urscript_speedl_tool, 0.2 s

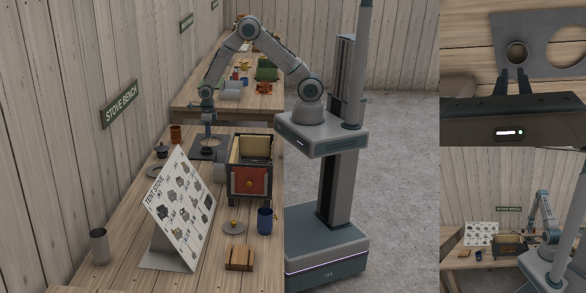R -72 843 1906, 1 100 0, 10 0 99, 17. Base. Camera 1625, -1 43 90, 100 2 0

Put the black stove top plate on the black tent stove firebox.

speedl(in_tool([0.046, 0.044, 0.174, -0.01, 0.01, 0.12]), a=5)
rq_move(215)
set_base([0.000, 0.000, 0.00])
